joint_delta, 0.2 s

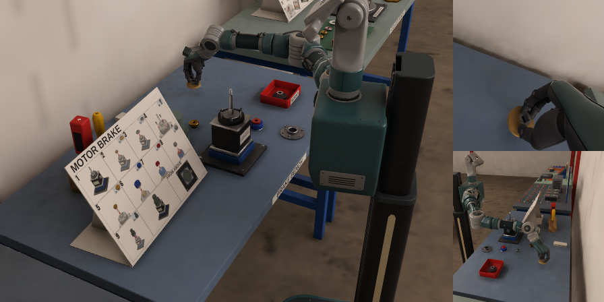R joints 70 68 -71 61 63 -55 36, 607 -597 819, 1 1 -100, 79 -61 1, 16, tips 15 32 124, 24 64 126, 6 62 124, -10 41 57, -22 41 51. Torso joints 578. Base. Camera 28 1186 1803, 21 -79 -57, -97 -24 -2

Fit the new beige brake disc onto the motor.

R508557517608532471457485t501515495i498490496m500496498r499500500l500500500 B500500500
